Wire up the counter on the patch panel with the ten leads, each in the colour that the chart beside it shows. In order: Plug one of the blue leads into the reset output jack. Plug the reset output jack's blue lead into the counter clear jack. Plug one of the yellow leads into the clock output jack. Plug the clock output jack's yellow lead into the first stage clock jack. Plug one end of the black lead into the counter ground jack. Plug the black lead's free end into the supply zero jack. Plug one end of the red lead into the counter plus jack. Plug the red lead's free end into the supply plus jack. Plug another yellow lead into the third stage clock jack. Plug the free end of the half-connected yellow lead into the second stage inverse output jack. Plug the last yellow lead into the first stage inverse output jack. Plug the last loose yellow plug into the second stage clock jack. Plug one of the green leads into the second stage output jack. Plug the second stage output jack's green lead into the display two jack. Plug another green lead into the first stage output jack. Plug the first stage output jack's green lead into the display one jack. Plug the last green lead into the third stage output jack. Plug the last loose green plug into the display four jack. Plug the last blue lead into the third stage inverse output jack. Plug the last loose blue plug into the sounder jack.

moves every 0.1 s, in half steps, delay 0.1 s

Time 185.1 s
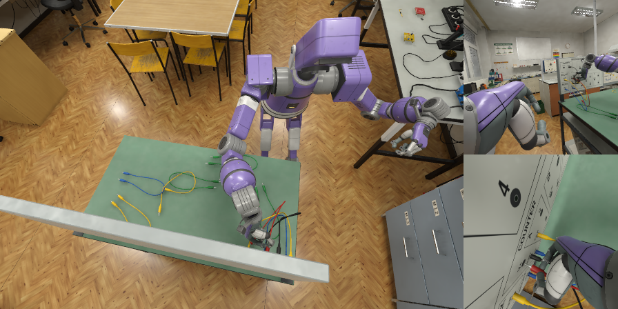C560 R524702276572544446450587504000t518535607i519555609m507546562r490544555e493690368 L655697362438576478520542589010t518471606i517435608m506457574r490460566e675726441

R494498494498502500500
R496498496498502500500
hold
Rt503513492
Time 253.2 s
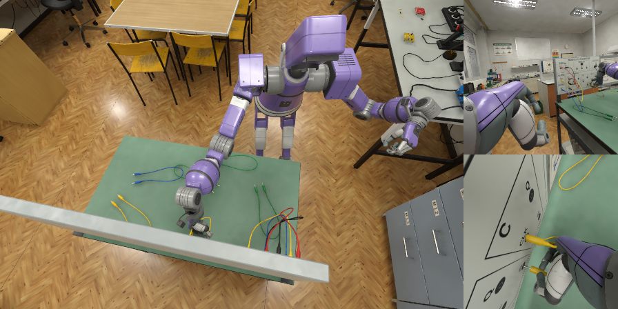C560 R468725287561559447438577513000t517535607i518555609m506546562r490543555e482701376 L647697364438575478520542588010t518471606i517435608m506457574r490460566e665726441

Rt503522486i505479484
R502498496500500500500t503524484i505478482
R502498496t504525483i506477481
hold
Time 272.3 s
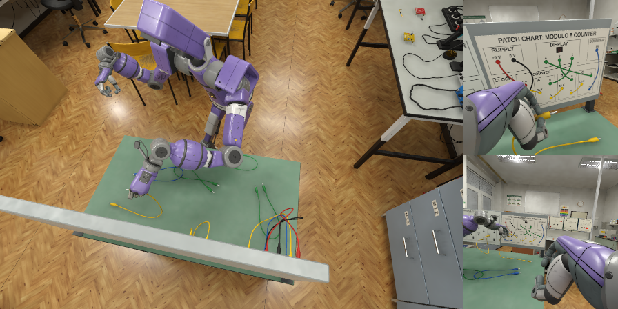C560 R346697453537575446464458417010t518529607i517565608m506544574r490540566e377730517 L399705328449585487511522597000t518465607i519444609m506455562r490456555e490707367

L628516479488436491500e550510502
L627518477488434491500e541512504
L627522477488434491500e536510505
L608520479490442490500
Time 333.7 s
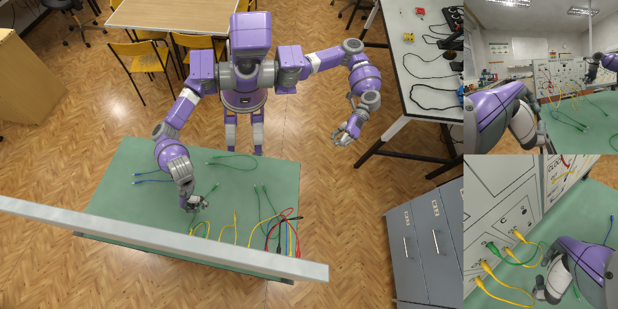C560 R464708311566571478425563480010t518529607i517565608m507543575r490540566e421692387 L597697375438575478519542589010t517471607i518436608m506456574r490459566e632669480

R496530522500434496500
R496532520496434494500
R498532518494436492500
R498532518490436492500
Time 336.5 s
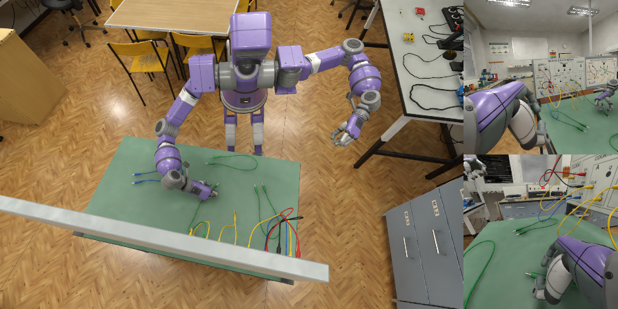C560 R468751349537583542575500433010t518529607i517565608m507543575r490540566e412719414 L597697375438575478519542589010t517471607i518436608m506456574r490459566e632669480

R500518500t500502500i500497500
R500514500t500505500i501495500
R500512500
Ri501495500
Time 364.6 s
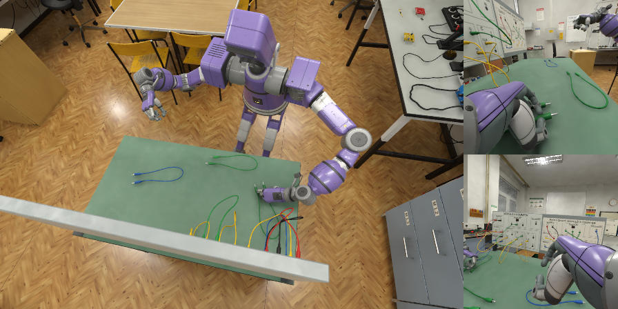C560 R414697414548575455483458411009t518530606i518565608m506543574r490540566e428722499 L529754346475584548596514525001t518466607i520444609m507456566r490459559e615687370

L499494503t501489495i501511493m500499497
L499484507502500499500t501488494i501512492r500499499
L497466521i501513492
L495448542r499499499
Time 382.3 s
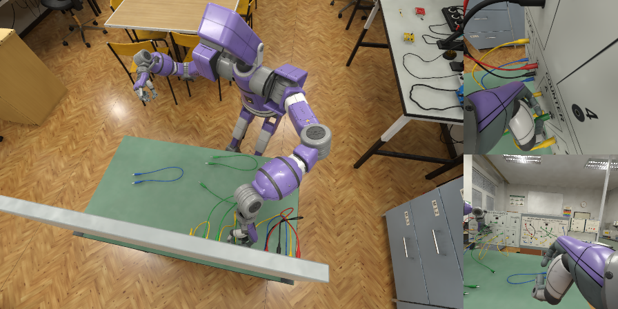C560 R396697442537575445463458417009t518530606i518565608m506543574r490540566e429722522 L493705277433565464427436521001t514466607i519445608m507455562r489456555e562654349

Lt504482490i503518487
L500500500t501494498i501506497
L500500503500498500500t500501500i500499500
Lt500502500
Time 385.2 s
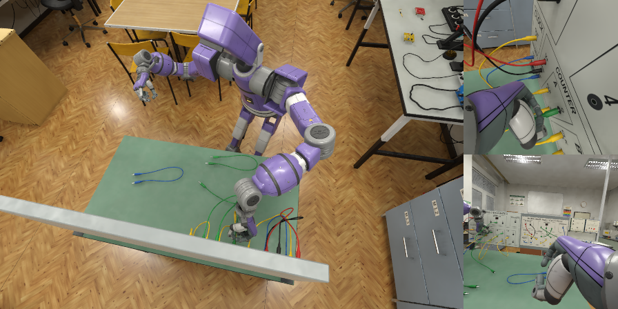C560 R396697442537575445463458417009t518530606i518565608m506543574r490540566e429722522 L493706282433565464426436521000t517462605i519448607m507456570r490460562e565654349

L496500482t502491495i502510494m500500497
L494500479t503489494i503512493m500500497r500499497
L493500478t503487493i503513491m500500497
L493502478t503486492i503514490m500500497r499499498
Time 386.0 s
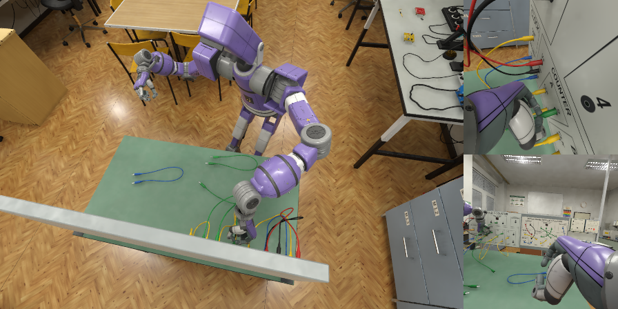C560 R396697443537575445463457417009t518530606i518565608m506543574r490540566e429722522 L492706281433565464426436520000t516462604i519447607m507455563r489458556e563655349

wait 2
L496500482t504487494i503513492m500500501r500500501
L499500496t503496499i501503497m499501505r500501505e504492502
L498502501501500502500t502505501i499492499m499499507r500502508
L498502501t502509503i499489500m499501509r500500507
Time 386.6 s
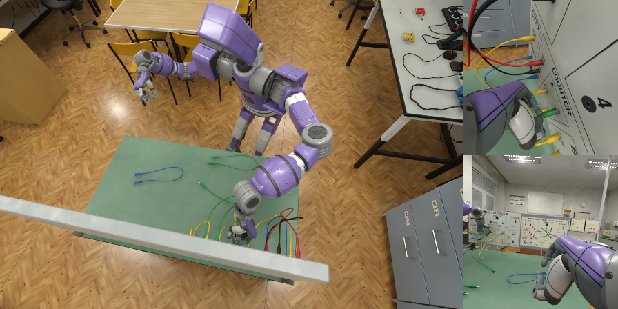C560 R396697442537575445463458417009t518530606i518565608m506543574r490540566e429722522 L492706281433565463426435520000t516462605i519446607m506456566r490458559e564654349

L500502500t501510503i498489501r500501505
Lt500506501i499494501m500501504r500501503
L505496506t500501499
L512490516t500499499i500501500m500500501
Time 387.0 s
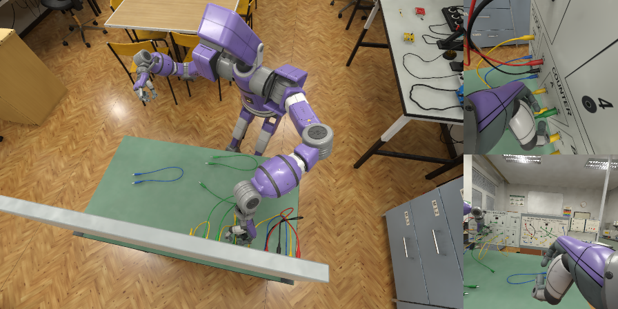C560 R396698442537575445463458417009t518530606i518565608m506543574r490540566e429722522 L492706281433565464427435520011t517471607i517435608m506456573r490460566e564654349

L525480531i500501500
L537472547
L536448553500514497500
L527422550498534494500e553482522
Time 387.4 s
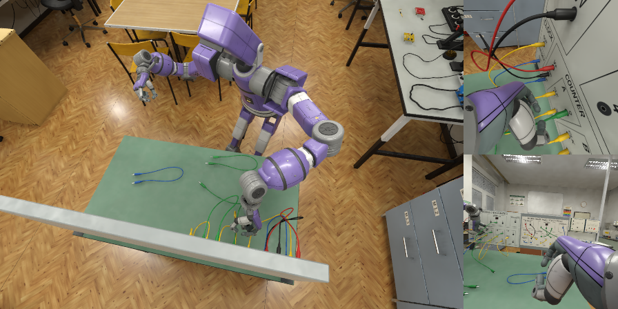C560 R396697442537575445463458417009t518530606i518565608m506543574r490540566e429722522 L498701289433565464427435520010t517470606i518435608m506457574r490460566e572653351

L513414546497550492500
L503424543495558494500
L500438543493562495500
L499452541491564495500
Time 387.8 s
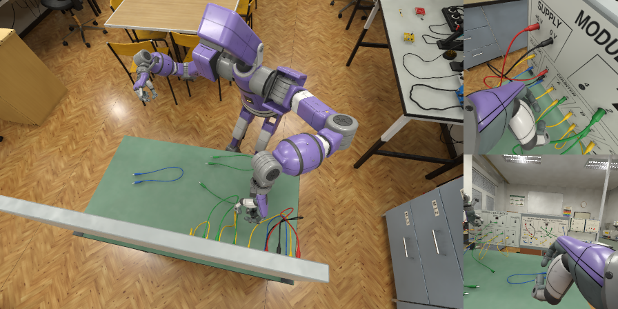C560 R396697442537575445463458417009t518530606i518565608m506543574r490540566e429722522 L500684300427567488437440549010t517470606i518435608m506457574r490460566e581650355

L498466540489564496500
L496476541488564497500
L495486545484564500500
L494496548483564501500
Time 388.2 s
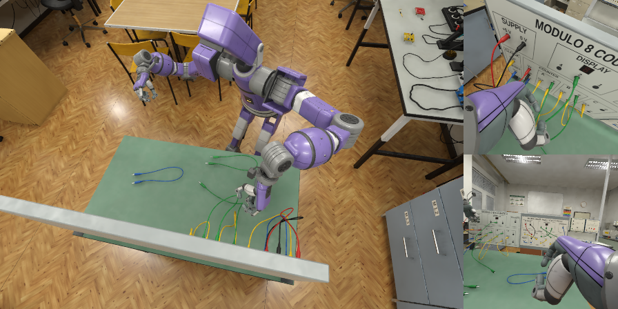C560 R396697442537575445463458417009t518530606i518565608m506543574r490540566e429722522 L499678310431570516465447578010t517470606i518435608m506457574r490460566e587651358

L497508548481562502500
L497516551478560504500
L496530556477560506500
L496542559475558507500
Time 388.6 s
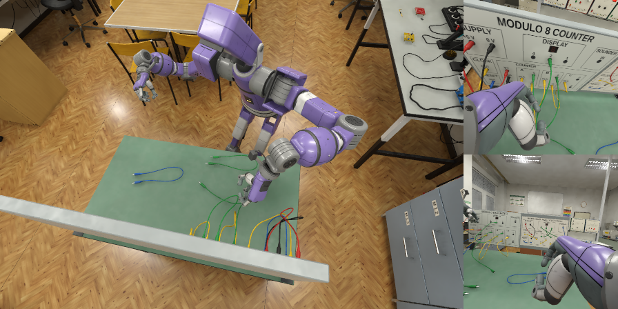C560 R396697442537575445463458417009t518530606i518565608m506543574r490540566e429722522 L499680321441573535505461592010t517470606i518435608m506457574r490460566e592657360

L498560562473558508500
L499578567469556509500
L499594567470548511500
L499604564475542510500
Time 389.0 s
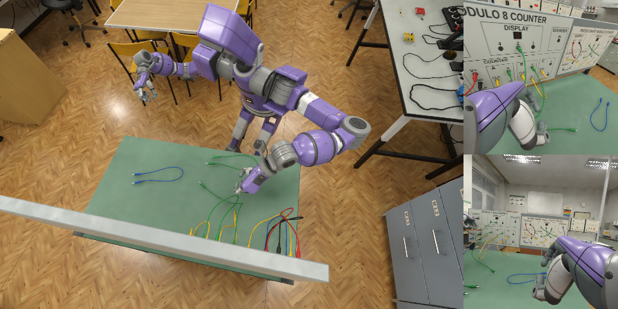C560 R396697442537575445463458417009t518530606i518565608m506543574r490540566e429722522 L498694335453579540544482588010t517470606i518435608m506457574r490460566e600665364

L502610557479534509500
L501604547483524508500
L500588536489516506500
L501566524492510503500
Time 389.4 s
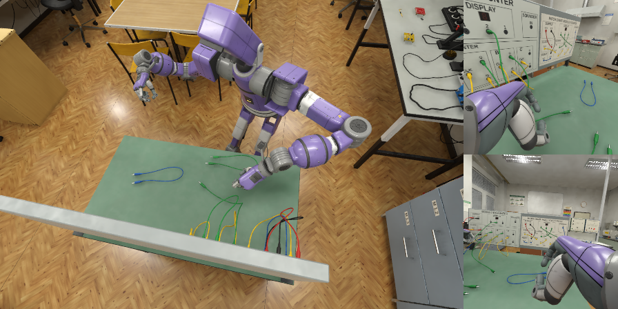C560 R396697442537575445463458417009t518530606i518565608m506543574r490540566e429722522 L498719347458582538565498576010t517470606i518435608m506457574r490460566e606672369

L500538513
hold
L500504500500500500500
hold
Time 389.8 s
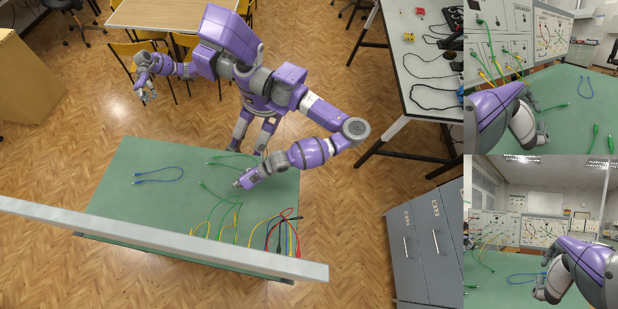C560 R396697442537575445463458417009t518530606i518565608m506543574r490540566e429722522 L498724349458583537566500575010t517470606i518435608m506457574r490460566e606673369

hold
B501498500
L500498500 B504492500
B507485500
B510478500
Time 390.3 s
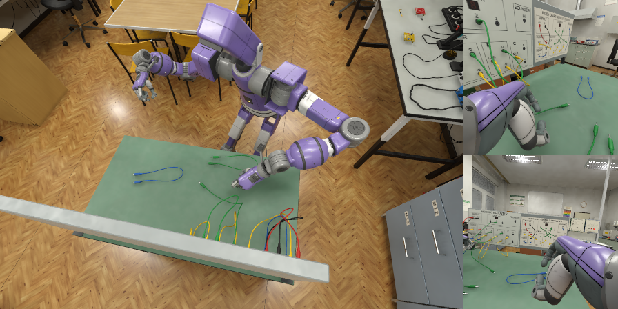C560 R394697443537575445463458417009t518530606i518565608m506543574r490540566e427722522 L497724349458583537566500575010t517470606i518435608m506457574r490460566e605673370

B513472500
B515468501
B516467501
B515468500
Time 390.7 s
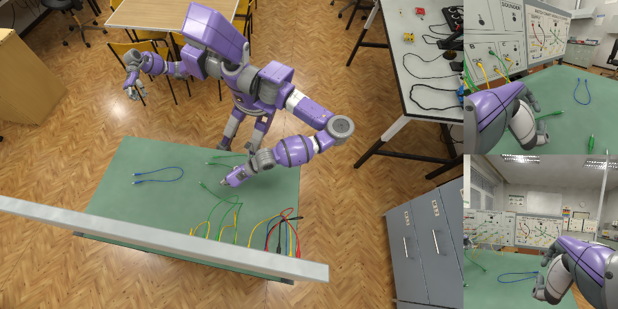C560 R381698445537575445463458417009t518530606i518565608m506543574r490540566e415722525 L483724352458583537566500575010t517470606i518435608m506457574r490460566e593673372

B514470500
B512475500
B509482500
B505489500
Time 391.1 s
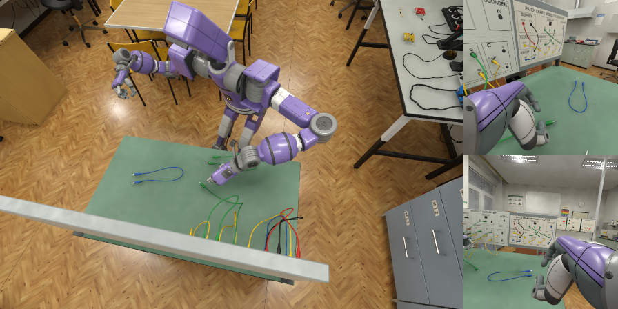C560 R367698448537575445463458417009t518530606i518565608m506543574r490540566e401722527 L470724355458583537566500575010t517470606i518435608m506457574r490460566e579673375

hold
hold
hold
hold
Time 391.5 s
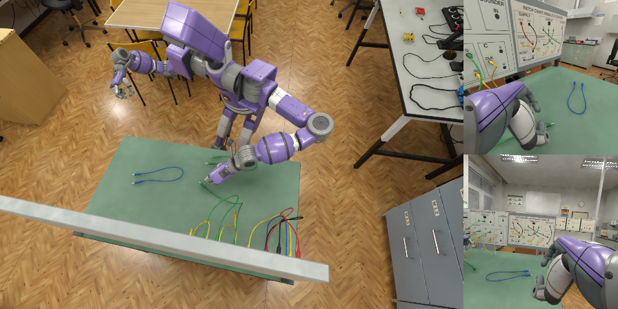C560 R366697448537575445463458417009t518530606i518565608m506543574r490540566e398722528 L468724355458583537566500575010t517470606i518435608m506457574r490460566e576673376

hold
hold
hold
L497512492
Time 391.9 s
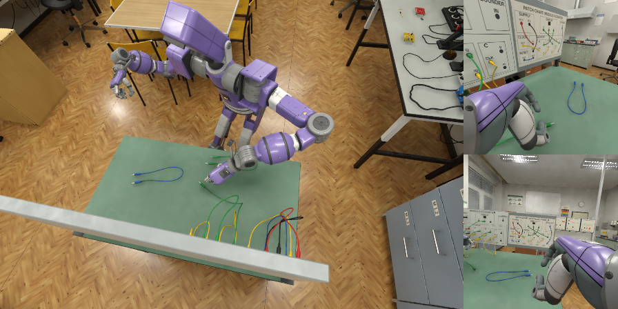C560 R366697448537575445463458417009t518530606i518565608m506543574r490540566e398722528 L468724355458583537566500575010t517470606i518435608m506457574r490460566e576673376

L492526486
L485544481
L482556476
L481560472
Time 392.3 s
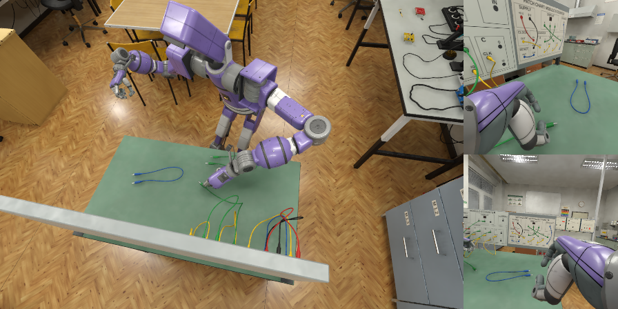C560 R366697448537575445463458417009t518530606i518565608m506543574r490540566e398722528 L465732351458583537566500575010t517470606i518435608m506457574r490460566e572673371

L483560472
L486550478498498501500
L489538483
L494520489
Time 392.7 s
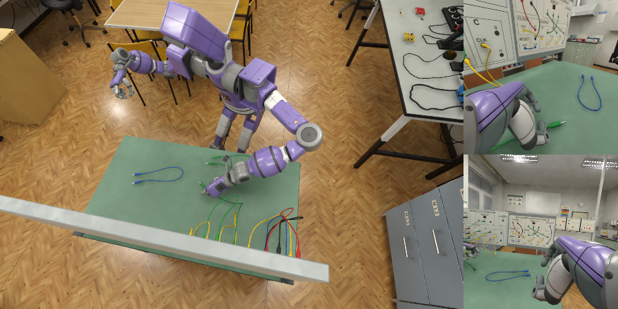C560 R366697448537575445463458417009t518530606i518565608m506543574r490540566e398722528 L462743347457583537566500575010t517470606i518435608m506457574r490460566e565676367

hold
hold
hold
hold
L484510512
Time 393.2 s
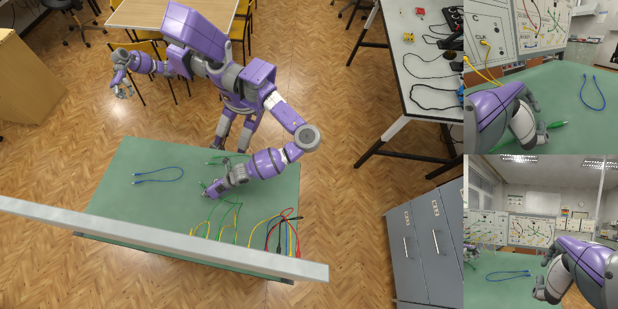C560 R366697448537575445463458417009t518530606i518565608m506543574r490540566e398722528 L462744346457583537566501575010t517470606i518435608m506457574r490460566e565676366

L470520526499502498500
L463528531
L471530525500502500500
L482528516
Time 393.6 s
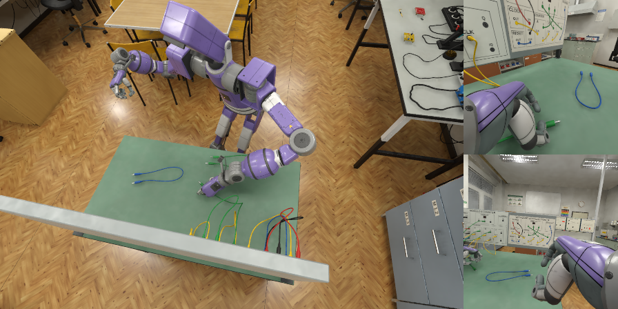C560 R366698448537575445463458417009t518530606i518565608m506543574r490540566e398722528 L456748351458583537567500575010t517470606i518435608m506457574r490460566e561678364

L492524509500502500500
L497520502
L500518500t500498500i500503500
L502514499t500496500i500505500
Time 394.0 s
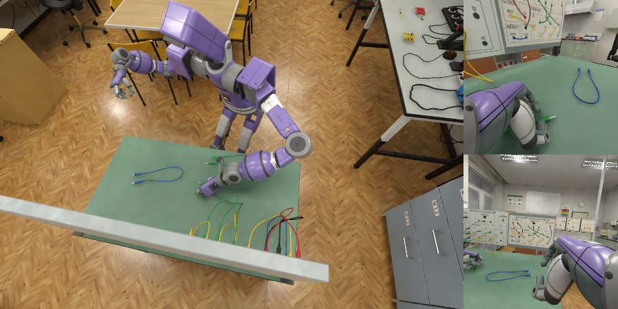C560 R366697448537575445463458417009t518530606i518565608m506543574r490540566e398722528 L454753352459583537568500574010t517470606i518435608m506457574r490460566e558682362

L500510500t500496500i501505500
L500506500t500497500i501505500
Lt500498500i501505500
L500502500t500498500i500505500
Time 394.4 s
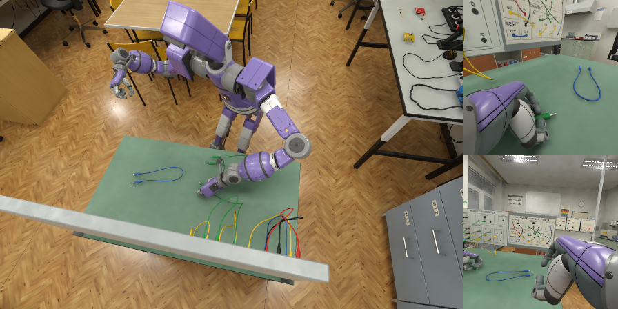C560 R366697448537575445463458417009t518530606i518565608m506543574r490540566e398722528 L455755352459583537568500574003t517466606i519441608m506457574r490460566e557683362

L500504500t500498500i500505500
L500506500t500502499i500501499
Lt500496497i501506496m500500499r500500499
L500498500t501490494i502511493m500500497r500500497
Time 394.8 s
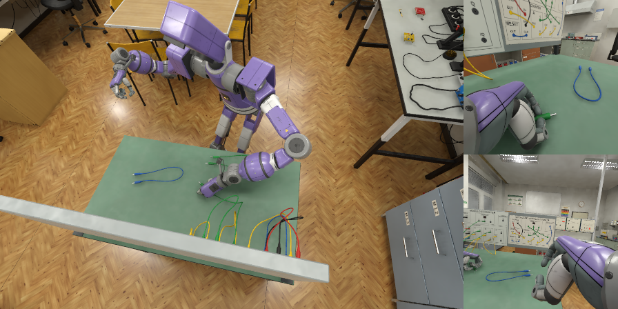C560 R366697448537575445463458417009t518530606i518565608m506543574r490540566e398722528 L454756352459583537568501574001t518466606i519444608m506457574r490460566e557683362

L502488499t502485492i503514491e502488499
Lt502487493i503513492m500500497r500500497e502488499
Lt501491496i502509495m500500497r500500497
Lt501493497i501507497m500500497
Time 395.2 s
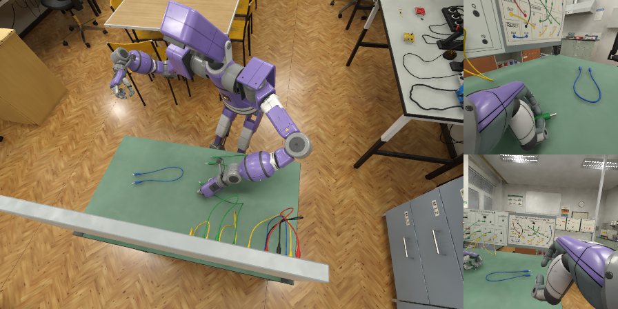C560 R366697448537575445463458417009t518530606i518565608m506543574r490540566e398722528 L455754352459583537567500574000t517466606i519444608m506456570r490460562e557682362

L498498501m500500497r500499497
Li501507496m500500497r500499497
Lm500500497
Lm500500497r500499497
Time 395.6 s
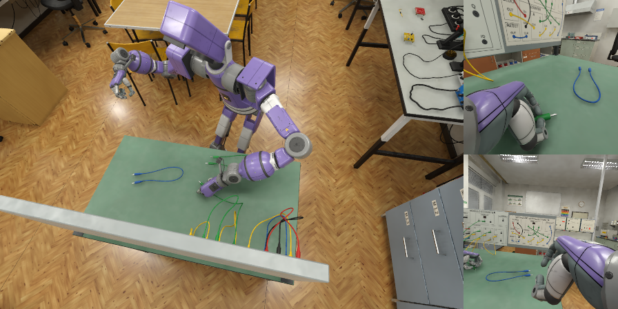C560 R366697448537575445463458417009t518530606i518565608m506543574r490540566e398722528 L454754352459583537568500574001t517466606i519444608m506456567r490459559e557682362

hold
L500490500t501490495i502510494m500499498
L500468500501498502500t501489494i502511493r500499499
L502440499t502488494i503512493
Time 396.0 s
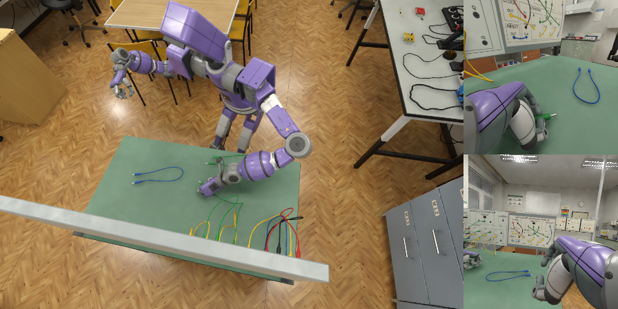C560 R366697448537575445463458417009t518530606i518565608m506543574r490540566e398722528 L454752352459583537567500574001t517466606i519444608m506456564r490458556e557681362

L502410499
L502388499r500499500
L501376502
L501370502t502485491i503514491e523460513
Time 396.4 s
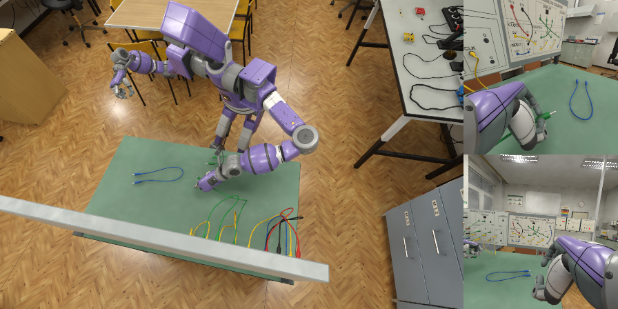C560 R366697448537575445463458417009t518530606i518565608m506543574r490540566e398722528 L455732352458583537567501575001t517466607i518445608m506455563r490457556e562675364

L500372500t502483489i504516489
L499368498t502480488i504518487
L500370500t503478486i505520485
L505380486505494496500t503476484i505521483
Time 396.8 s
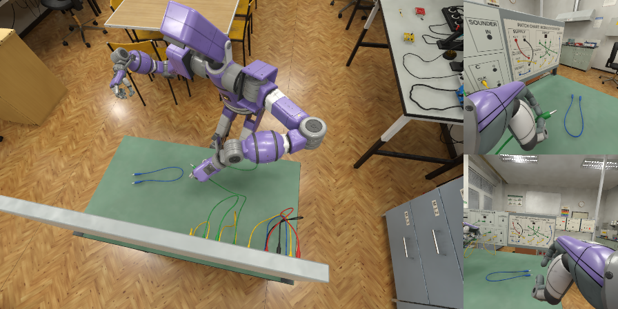C560 R366697448537575445463458417009t518530606i518565608m506543574r490540566e398722528 L455701352458583537567501575001t518466607i519445608m506455563r490457556e566666367

L510402457516482488500t503475483i505522482
L514430436524468479500
L512456427528458473500e458458482
L513478429528452471500e454456483
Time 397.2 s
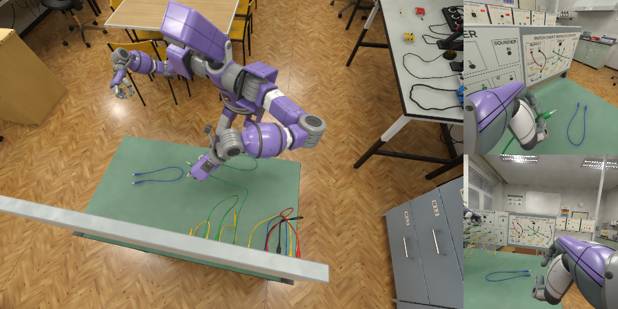C560 R366697448537575445463458417009t518530606i518565608m506543574r490540566e398722528 L458685343460582541553484584000t518465607i519445608m506455563r490457556e562661365

L511488433524446469500
L510496439517444469500
L510500444512442470500
L512502447508438471500
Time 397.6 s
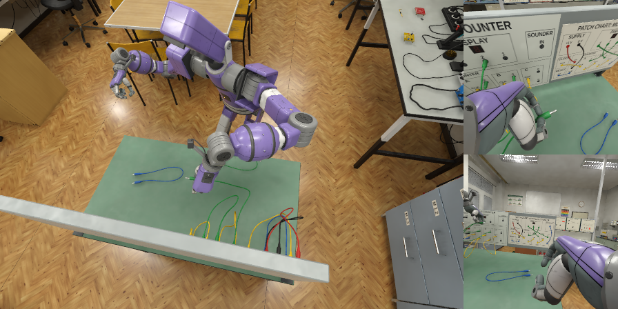C560 R366697448537575445463458417009t518530606i518565608m506543574r490540566e398722528 L461682328461584539505460592000t518465607i519444609m506455563r490457556e549651360

L512502453502438473500
L511502456499438476500e449464497
L511502459494438477500
L510502461488438479500
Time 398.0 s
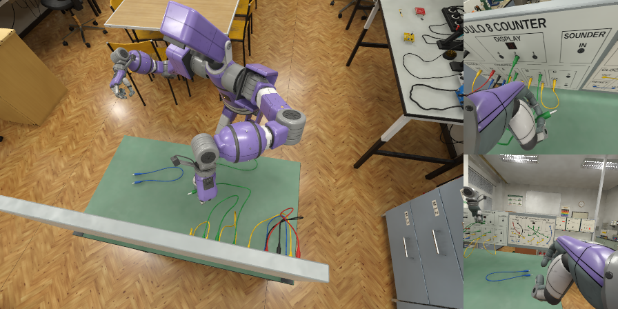C560 R366697448537575445463458417009t518530606i518565608m506543574r490540566e398722528 L464683318463590522458462583000t518465607i519444609m506455563r490457556e538644359

L509502463484438479500
L510500464481438482500
L511498466476440483500
L511498466473440485500e447484503
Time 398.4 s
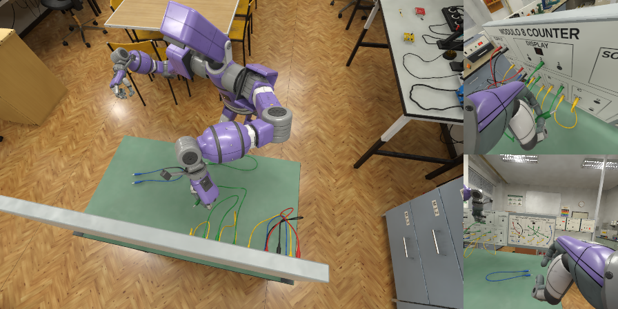C560 R366697448537575445463458417009t518530606i518565608m506543574r490540566e398722528 L466683310470595499425477562000t518465607i519444609m506455563r490457556e530641359

L512498463470442488500e444488503
L512494460469446489500e444494503
L514494456468448492500
L509494453474462495500
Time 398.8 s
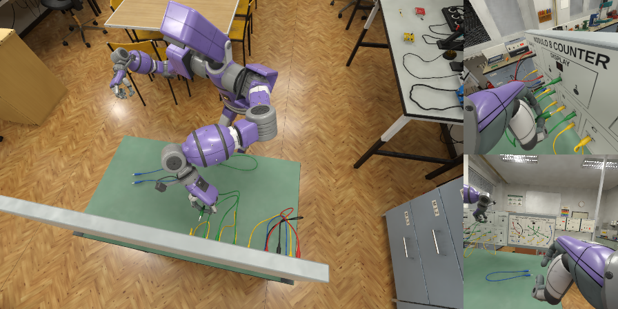C560 R366697448537575445463458417009t518530606i518565608m506543574r490540566e398722528 L469682301486594468404495528000t518465607i519444609m506455563r490457556e518639359

L500498452485480497500
L495500461
L493502472
L495500484500502500500
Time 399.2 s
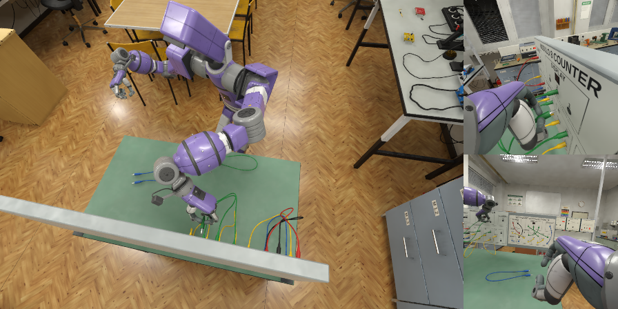C560 R366697448537575445463458417009t518530606i518565608m506543574r490540566e398722528 L470681291493591459401499515000t518465607i519444609m506455563r490457556e509641359

L498500491
L499500496
hold
hold
